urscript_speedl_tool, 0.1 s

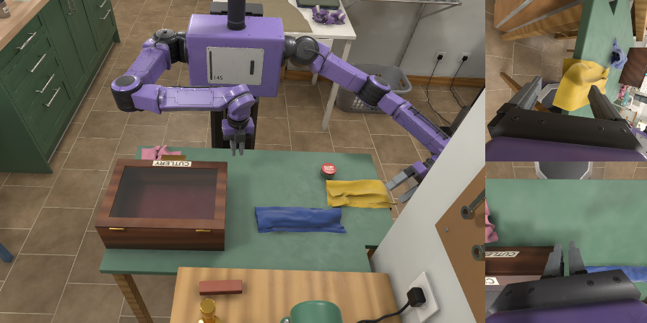R 13 808 797, 0 100 0, 98 0 18, 15. L 573 920 722, -68 69 -24, -71 -71 0, 90. Base. Camera 931, 3 73 68, 100 -4 0

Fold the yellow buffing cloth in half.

speedl(in_tool([0.000, 0.000, 0.000, 0.00, 0.00, 0.00]), a=5) # right
rq_move(215) # right
speedl(in_tool([-0.010, 0.015, 0.060, 0.17, -0.27, 0.03]), a=5) # left
rq_move(0) # left
set_base([0.000, 0.000, 0.00])
